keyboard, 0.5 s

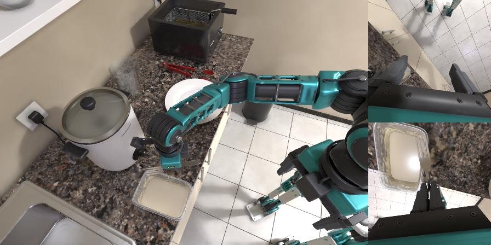R -58 571 230, 3 100 1, -5 -1 100, 9. L 203 396 95, 0 100 0, 36 0 -93, 94. Camera 709, -5 83 56, 100 6 0

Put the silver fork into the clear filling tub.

R> a13 r2 s67 q2 l7 x9
